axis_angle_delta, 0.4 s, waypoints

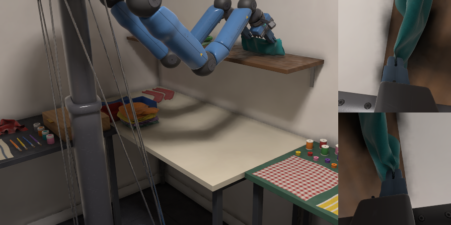R 720 5 460, 69 18 -70, 68 18 71, 2. L 684 140 463, 68 17 -71, -69 -18 -71, 2. Base. Camera -301 -1428 766, 32 88 -34, 93 -36 -5

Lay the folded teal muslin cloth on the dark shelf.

right position: -2.8 -0.7 -2.4; rotation: -0.21 0.98 0.02 0.7; gripper: 0.0
left position: -2.9 -0.7 -2.3; gripper: 0.0
base: 0.0 0.0 0.0
